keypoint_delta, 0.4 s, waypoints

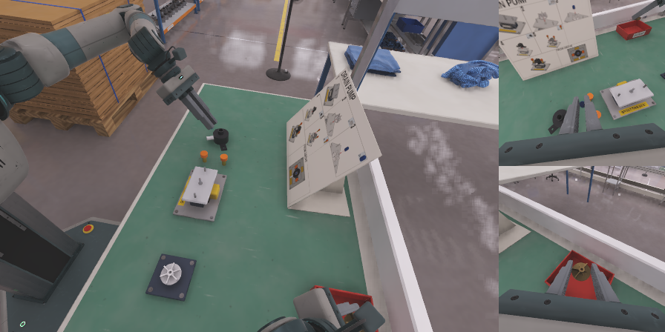R 245 491 51, 69 69 21, 29 0 -96, 45. L -84 448 563, 63 74 -23, -34 0 -94, 13. Base. Camera 590, 6 75 66, 100 -8 0

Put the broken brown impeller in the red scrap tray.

R505519496505498491499498501 L499500499505500512496500489 B500501500
